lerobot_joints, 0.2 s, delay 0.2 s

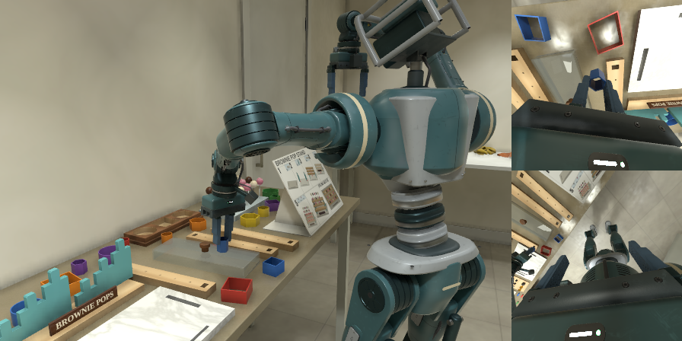R joints 141 15 -90 95 -40 98 -96, 288 2 501, 0 0 -100, 0 -100 0, 110. L joints 74 119 -97 134 -104 67 -145, 209 464 138, 7 6 -100, -30 95 4, 26. Torso joints 483. Base. Camera -692 797 527, 88 -42 -21, -44 -90 -2
{"right_j1.pos": 140.8, "right_j2.pos": 15.0, "right_j3.pos": -90.2, "right_j4.pos": 95.1, "right_j5.pos": -39.7, "right_j6.pos": 97.5, "right_j7.pos": -96.4, "right_grip.pos": 100, "left_j1.pos": 73.8, "left_j2.pos": 119.2, "left_j3.pos": -96.8, "left_j4.pos": 134.0, "left_j5.pos": -103.9, "left_j6.pos": 66.8, "left_j7.pos": -144.8, "left_grip.pos": 24, "t1.pos": 483.3, "forward.pos": 0.0, "left.pos": 0.0, "turn_left.pos": 0.0}

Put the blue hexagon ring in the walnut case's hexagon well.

{"right_j1.pos": 140.9, "right_j2.pos": 14.9, "right_j3.pos": -90.1, "right_j4.pos": 94.7, "right_j5.pos": -39.6, "right_j6.pos": 97.8, "right_j7.pos": -96.5, "right_grip.pos": 100, "left_j1.pos": 75.5, "left_j2.pos": 118.2, "left_j3.pos": -96.1, "left_j4.pos": 125.1, "left_j5.pos": -102.9, "left_j6.pos": 65.7, "left_j7.pos": -134.3, "left_grip.pos": 20, "t1.pos": 481.5, "forward.pos": 0.1, "left.pos": 0.1, "turn_left.pos": 0.0}
